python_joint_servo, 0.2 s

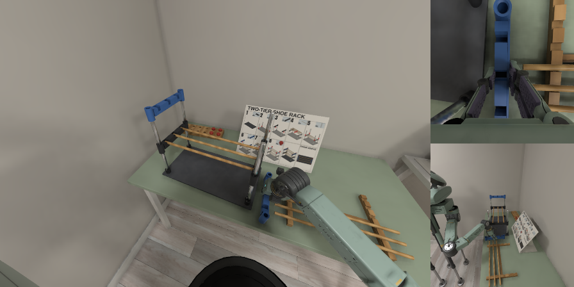R joints 85 76 -91 134 -113 80 50, 645 -68 39, 37 12 -92, 1 -99 -12, 26. Torso joints 605. Base. Camera 236 29 625, 72 26 -64, 34 -94 0
arm.servo_j([1.476, 1.322, -1.587, 2.347, -1.970, 1.390, 0.869])
arm.gripper.move(0.026)
torso.move(0.605)
base.move(0.000, 0.000, 0.000)

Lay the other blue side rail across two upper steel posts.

arm.servo_j([1.455, 1.371, -1.486, 2.356, -1.875, 1.435, 0.890])
arm.gripper.move(0.001)
